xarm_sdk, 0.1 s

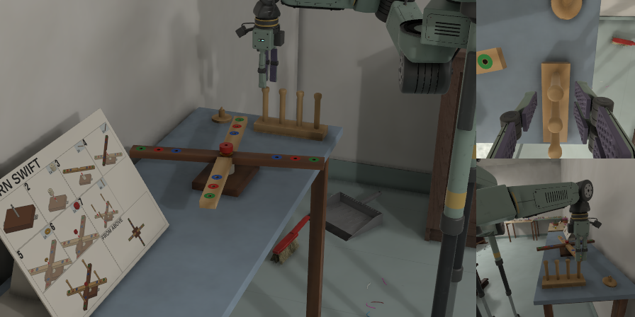R 674 -128 153, 0 0 -100, 5 -100 0, 44. Base. Camera -57 1764 898, 36 -82 -44, -92 -39 -1
arm.set_servo_cartesian([674.4, -128.5, 152.8, -179.8, -0.1, 2.8])
arm.set_gripper_position(315)
base.move(0.0, 0.0, 0.0)

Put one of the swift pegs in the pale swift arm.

arm.set_servo_cartesian([674.3, -127.6, 145.4, -179.9, -0.1, 2.8])
base.move(-0.1, -0.2, 0.0)
